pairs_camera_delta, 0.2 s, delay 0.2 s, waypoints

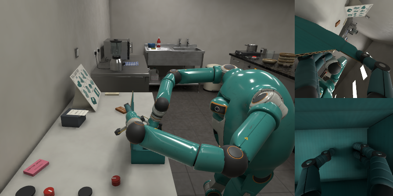R -13 231 1117, -36 85 38, -1 -41 91, 43, tips 0 -31 145, 12 30 147, -12 30 146. L -65 76 917, -13 -17 98, -43 -88 -20, 60, tips 0 40 145, 12 -38 147, -12 -38 146. Base. Camera 636, 2 -93 -36

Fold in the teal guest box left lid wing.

R: position x=+4 y=+13 z=+5 rotation rx=+1.3 ry=+0.1 rz=-1.0 grip=+7 thumb thumb_x=+0 thumb_y=-8 thumb_z=+2 index index_x=+0 index_y=+0 index_z=+0 middle middle_x=+0 middle_y=-1 middle_z=+1 | L: position x=+9 y=+9 z=+1 rotation rx=-2.2 ry=-3.9 rz=+19.7 grip=+1 thumb thumb_x=+0 thumb_y=+0 thumb_z=+0 index index_x=+0 index_y=+0 index_z=+0 middle middle_x=+0 middle_y=+0 middle_z=+0 | base forward=+0 left=+0 turn_left=+0.0
